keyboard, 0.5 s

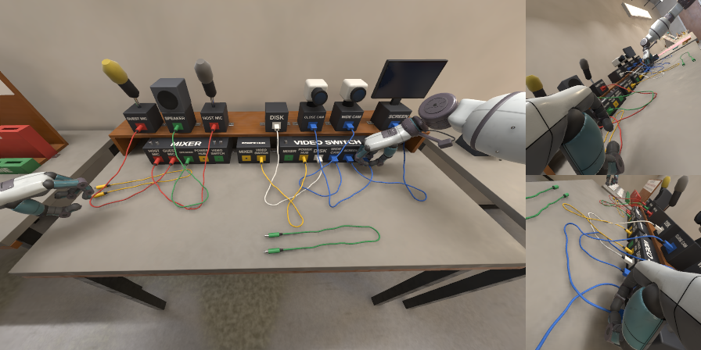R 403 454 513, 2 100 10, -99 0 17, 0, tips 25 46 134, 28 66 135, 9 54 86. L -511 411 303, 39 86 32, -68 50 -54, 9, tips 24 -37 133, 26 -79 135, 9 -54 93. Base. Head 0 45. Camera 479, 0 71 71, 100 0 0

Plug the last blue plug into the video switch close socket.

R> d2 r1 w16 i1 L> x1
